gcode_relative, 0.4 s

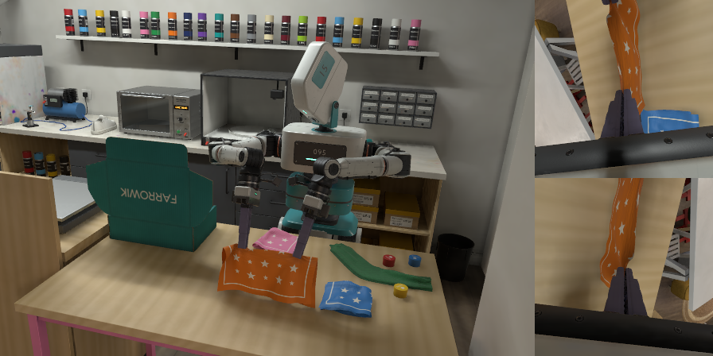R 680 -130 158, 42 6 -91, 91 2 42, 2. L 682 36 158, 41 -18 -89, -91 0 -42, 2. Base. Camera 1767 224 747, -92 -24 -32, -27 96 4

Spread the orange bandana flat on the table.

T1 G91 G1 X-5.1 Y0.9 Z-22.6 A0.3 B-3.7 C-0.4 S2.8
T2 G91 G1 X-5.6 Y-0.5 Z-23.1 A-0.2 B-3.7 C-0.1 S0.0
